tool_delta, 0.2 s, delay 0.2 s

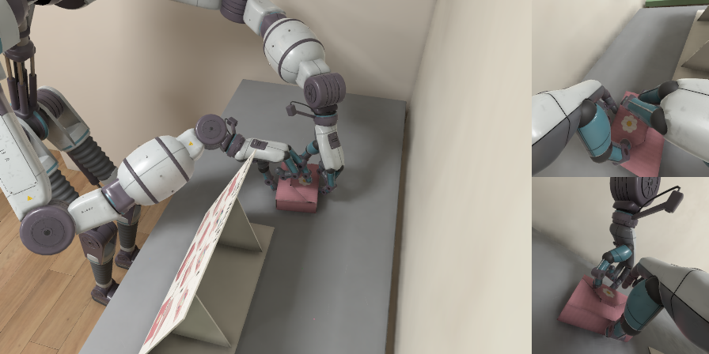R 52 823 836, 46 87 -15, 84 -48 -26, 59, tips 22 4 154, 21 112 154, 8 54 93. L 115 838 861, -32 94 14, -56 -31 77, 40, tips 22 -17 145, 22 -100 147, 8 -55 93. Base. Camera 886, -1 69 72, 100 2 0

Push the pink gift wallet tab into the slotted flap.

R501502501500500500496t501503500m500500500 L500500501500500500499t500500499i500502500m500500500 B500500500
